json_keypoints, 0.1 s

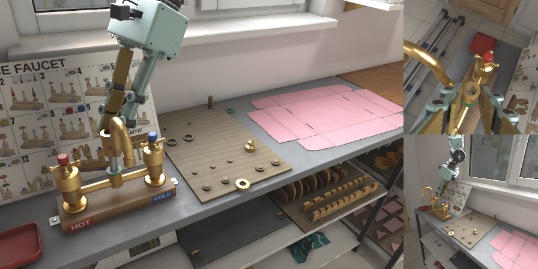R 619 515 978, -16 46 -87, 95 31 -1, 29. Camera 109 617 1303, 71 -42 -56, -48 -87 5
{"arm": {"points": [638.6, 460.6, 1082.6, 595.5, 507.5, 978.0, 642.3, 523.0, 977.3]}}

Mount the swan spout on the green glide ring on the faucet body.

{"arm": {"points": [639.1, 460.3, 1062.4, 600.3, 509.1, 958.0, 637.6, 521.3, 957.3]}}
